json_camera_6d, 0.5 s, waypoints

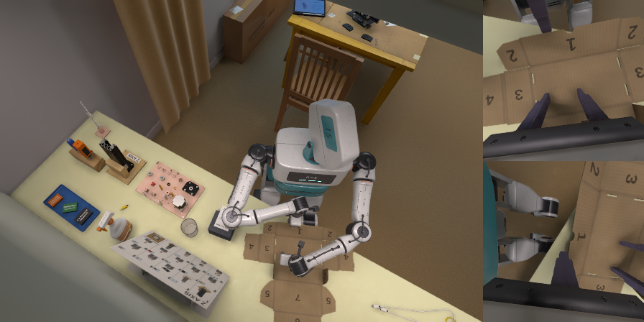R 251 307 1489, -2 45 89, -10 89 -45, 0. L 243 470 1445, 4 15 99, 99 13 -6, 70. Base. Camera 2233, 1 -46 -89
{"right": {"position": [0.251, 0.307, 1.489], "rotation": [0.995, 0.099, -0.031, -0.103, 0.887, -0.449], "gripper": 0.000}, "left": {"position": [0.243, 0.470, 1.445], "rotation": [0.141, -0.980, 0.142, 0.989, 0.134, -0.057], "gripper": 0.070}, "base": [0.000, 0.000, 0.000]}

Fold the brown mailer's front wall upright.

{"right": {"position": [0.252, 0.297, 1.490], "rotation": [0.994, 0.101, -0.031, -0.101, 0.822, -0.561], "gripper": 0.040}, "left": {"position": [0.244, 0.473, 1.455], "rotation": [0.141, -0.981, 0.134, 0.989, 0.134, -0.058], "gripper": 0.070}, "base": [0.000, 0.000, 0.000]}
